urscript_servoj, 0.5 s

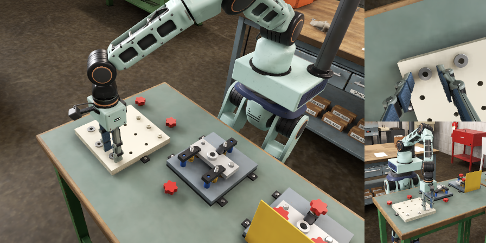R joints -7 58 -31 76 31 55 -29, 621 -119 910, 0 -1 -100, -1 -100 1, 46. Torso joints 423. Base. Camera 907 434 1543, -55 -53 -65, -73 68 7
servoj([-0.1169, 1.0057, -0.5344, 1.3180, 0.5437, 0.9630, -0.5105])
rq_move(169)
set_torso([0.423])
set_base([0.000, 0.000, 0.0000])

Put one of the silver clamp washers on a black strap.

servoj([-0.1137, 1.0152, -0.5288, 1.3176, 0.5466, 0.9528, -0.5122])
rq_move(243)
